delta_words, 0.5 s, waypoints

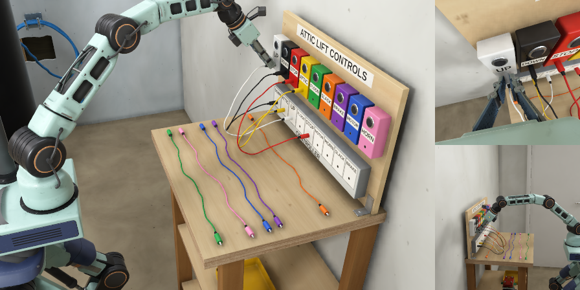R 169 606 1421, 58 79 20, 33 0 -94, 13. Base. Camera 823, 0 55 83, 100 0 0

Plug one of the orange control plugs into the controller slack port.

R left 24 up 5 near 12 tipaway 0 open 11
